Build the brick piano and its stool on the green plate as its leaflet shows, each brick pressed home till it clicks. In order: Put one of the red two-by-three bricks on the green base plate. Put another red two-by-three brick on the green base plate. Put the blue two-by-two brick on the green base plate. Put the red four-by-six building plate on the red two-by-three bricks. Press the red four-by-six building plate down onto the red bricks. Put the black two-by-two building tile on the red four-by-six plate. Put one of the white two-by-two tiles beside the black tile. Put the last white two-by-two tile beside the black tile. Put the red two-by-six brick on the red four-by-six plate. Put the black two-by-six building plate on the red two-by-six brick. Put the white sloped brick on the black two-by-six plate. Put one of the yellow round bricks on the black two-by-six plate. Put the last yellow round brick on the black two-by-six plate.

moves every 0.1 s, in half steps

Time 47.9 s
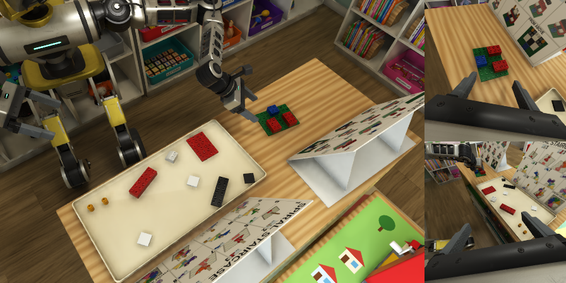C556 R408667374582557506520481404110e320691357 L543706419572570498498500400078e502667492

L444494464500536500500
L442496465500536500500
L441498463499534503500
L441498463499534503500
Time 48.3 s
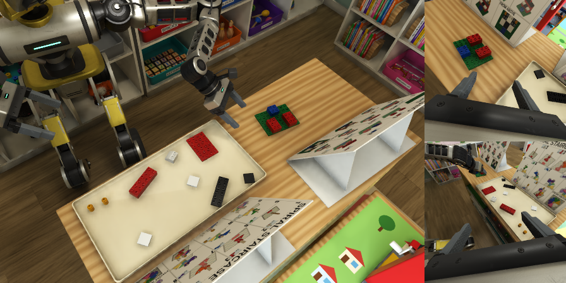C556 R408667374582557506520481404110e320691357 L528705410568570477468500405078e502665494

L440500464501536502500
L440502465500536500500
L440504464500536500500
L438506464501536502500
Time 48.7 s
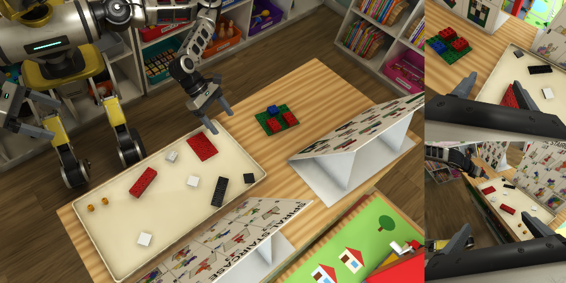C556 R408667374582557506520481404110e320691357 L515705402559570460443500418078e502666494

L439508466501534502500
L441510467500534500500
L447514469500536500500
L459518477501532502500
